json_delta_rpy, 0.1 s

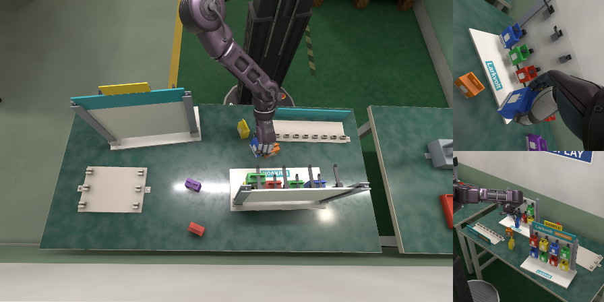R 483 -243 182, 6 -26 -96, 97 25 0, 49, tips 13 7 105, 18 69 106, 3 69 105, -10 63 102, -23 65 92. Base. Camera 746 -446 920, -33 11 -94, 20 98 4

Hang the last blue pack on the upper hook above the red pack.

{"arm": {"position": {"x": 5.5, "y": 6.2, "z": 5.7}, "rotation": {"roll": -0.1, "pitch": 0.1, "yaw": 4.3}, "grip": 0.42}}
